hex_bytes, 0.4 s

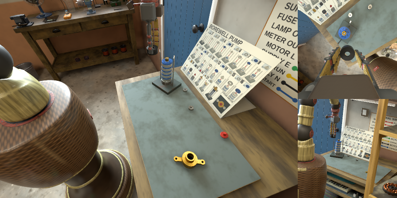R -7 308 636, 0 100 0, -25 0 -97, 52. Base. Camera 555, -5 72 69, 100 8 0

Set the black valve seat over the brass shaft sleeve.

AC478D7D9800800800A51800800800
